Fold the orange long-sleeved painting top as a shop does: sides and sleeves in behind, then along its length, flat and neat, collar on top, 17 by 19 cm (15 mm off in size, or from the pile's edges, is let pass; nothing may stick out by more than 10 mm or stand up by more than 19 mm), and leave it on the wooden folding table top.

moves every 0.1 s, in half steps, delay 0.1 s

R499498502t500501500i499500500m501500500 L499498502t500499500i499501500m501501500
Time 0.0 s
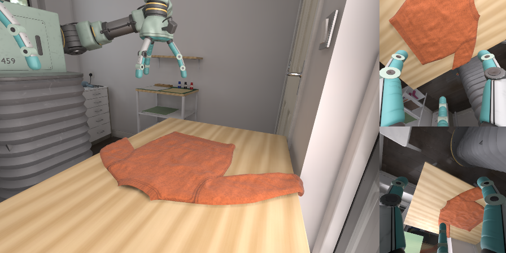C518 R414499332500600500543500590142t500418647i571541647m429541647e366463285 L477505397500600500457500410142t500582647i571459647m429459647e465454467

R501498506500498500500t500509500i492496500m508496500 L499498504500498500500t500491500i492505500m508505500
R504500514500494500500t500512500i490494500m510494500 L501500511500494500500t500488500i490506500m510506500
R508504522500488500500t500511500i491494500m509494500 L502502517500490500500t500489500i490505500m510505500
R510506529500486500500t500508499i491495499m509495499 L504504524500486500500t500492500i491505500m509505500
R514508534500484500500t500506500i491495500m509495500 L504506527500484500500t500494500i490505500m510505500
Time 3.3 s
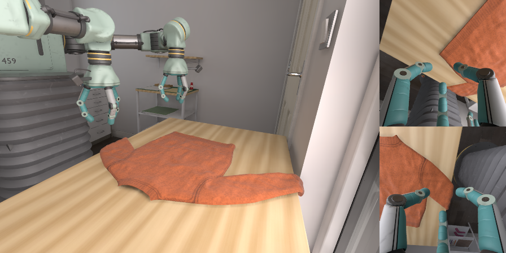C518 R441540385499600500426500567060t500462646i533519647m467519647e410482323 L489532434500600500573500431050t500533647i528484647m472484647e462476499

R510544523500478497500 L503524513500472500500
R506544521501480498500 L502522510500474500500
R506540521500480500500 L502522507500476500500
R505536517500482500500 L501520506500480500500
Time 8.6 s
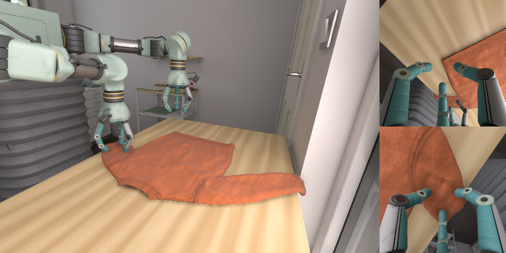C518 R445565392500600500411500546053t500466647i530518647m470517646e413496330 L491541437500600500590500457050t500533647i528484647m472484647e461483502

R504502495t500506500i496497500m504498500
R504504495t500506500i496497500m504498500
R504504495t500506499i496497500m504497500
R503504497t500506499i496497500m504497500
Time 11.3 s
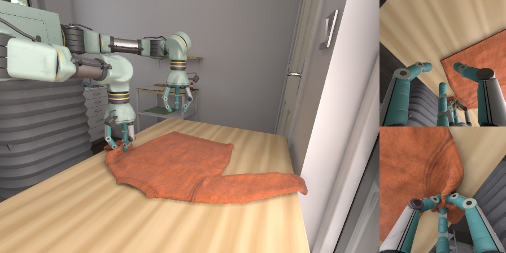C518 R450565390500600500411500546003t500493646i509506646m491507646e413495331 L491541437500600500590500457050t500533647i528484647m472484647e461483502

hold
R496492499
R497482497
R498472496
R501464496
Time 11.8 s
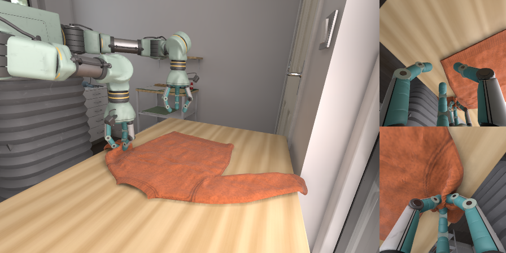C518 R450563390500600500411500546003t500493646i509506646m491507646e413494330 L491541437500600500590500457050t500533647i528484647m472484647e461483502

R504460495e503482500
R508456493e503480500
R512456492
R517454488
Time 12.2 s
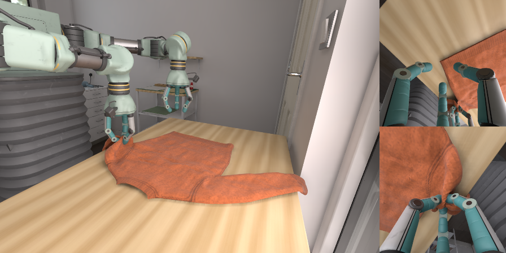C518 R452556389500600500411500546003t500493646i509506646m491507646e413490330 L491541437500600500590500457050t500533647i528484647m472484647e461483502

R523454488
R525458484
R529462483
R531466481
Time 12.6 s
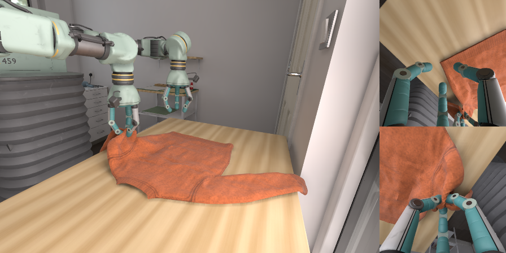C518 R456550387500600500411500546003t500493646i509506646m491507646e414485330 L491541437500600500590500457050t500533647i528484647m472484647e461483502

R534470481
R534474481
R532482482
R529486483
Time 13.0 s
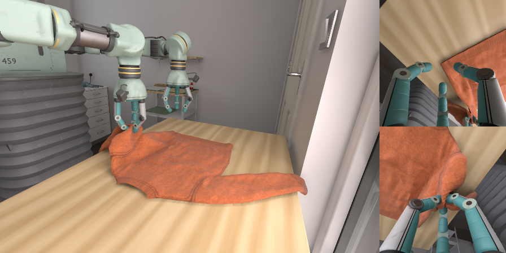C518 R462545384500600500411500546003t500493646i508506646m491507646e414481331 L491541437500600500590500457050t500533647i528484647m472484647e461483502

R525490484
R520492488
R512494492
hold
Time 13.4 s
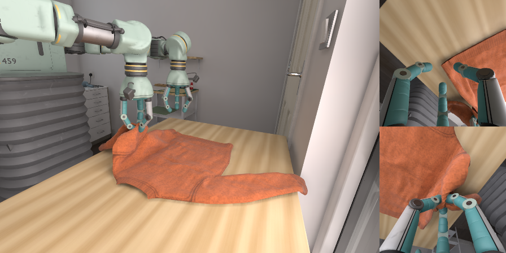C518 R466544381500600500411500546003t500493646i508506646m491507646e415480332 L491541437500600500590500457050t500533647i528484647m472484647e461483502

hold
hold
hold
hold
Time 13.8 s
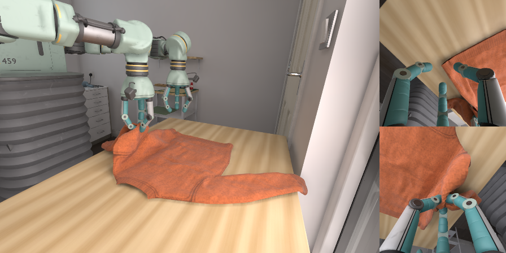C518 R466544381500600500411500546003t500493646i509506646m491507646e415480332 L491541437500600500590500457050t500533647i528484647m472484647e461483502

hold
L493500499500500497500
L487502500497500495500
L481508498495500491500
L478510498493502487500
L477516497493502484500
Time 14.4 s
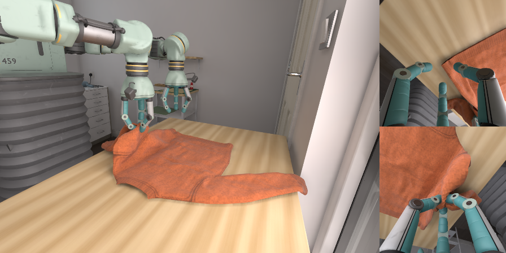C518 R466544381500600500411500546003t500493646i509506646m491507646e415480332 L489542437504600498590496457050t500533647i528484647m472484647e460484504

L475516496492502481500
L477520494491502480500
L475522493489502478500
L477526494489502478500
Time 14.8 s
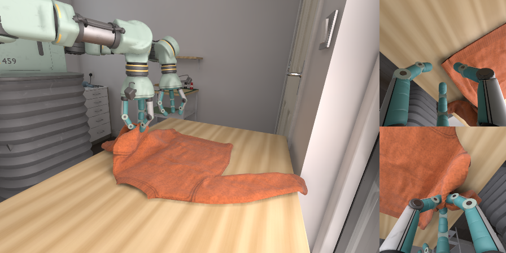C518 R466544381500600500411500546003t500493646i509506646m491507646e415480332 L486546437515599493588484456050t500533647i528484647m472484647e457488509

L478528492488502477500
L482530491488502477500
L483532489488502477500
L484532487491502480500
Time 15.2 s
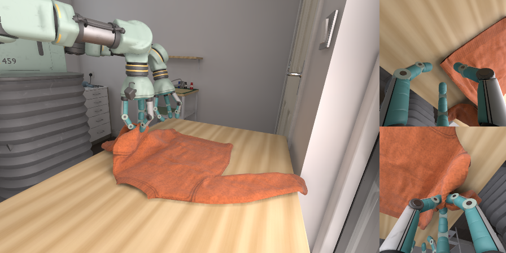C518 R466544381500600500411500546003t500493646i509506646m491507646e415480332 L483551435528595486585469457050t500533647i528484647m472484647e454492513

L487534487491502482500
L491534485493502484500
L494534485493500487500
L497530487495500491500
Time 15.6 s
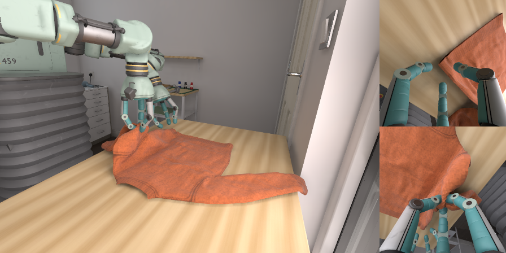C518 R466544381500600500411500546003t500493646i509506646m491507646e415480332 L482557433538591480580458458050t500533647i528484647m472484647e453497514

L500526490496500492500
L506522492
L510516490
L508510493
